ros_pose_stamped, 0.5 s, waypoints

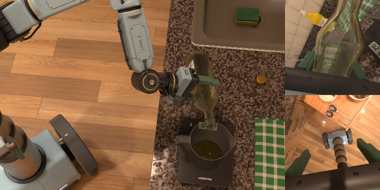R 422 3 422, 0 0 -100, 0 -100 0, 110. L 488 598 173, 51 74 -44, -3 -50 -87, 61. Camera 860 122 1314, -38 24 -89, 61 79 -5
right_pose: {position: {x: 0.4218, y: 0.0031, z: 0.4221}, orientation: {x: -1.000, y: 0.000, z: 0.000, w: 0.000}}
right_gripper: {position: 0.1100}
left_pose: {position: {x: 0.4879, y: 0.5978, z: 0.1728}, orientation: {x: -0.836, y: 0.146, z: -0.224, w: 0.480}}
left_gripper: {position: 0.0615}

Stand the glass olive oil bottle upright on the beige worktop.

right_pose: {position: {x: 0.4213, y: 0.0026, z: 0.4222}, orientation: {x: -1.000, y: 0.000, z: 0.000, w: 0.000}}
left_pose: {position: {x: 0.4617, y: 0.6281, z: 0.1717}, orientation: {x: -0.823, y: -0.018, z: -0.446, w: 0.351}}
left_gripper: {position: 0.0517}
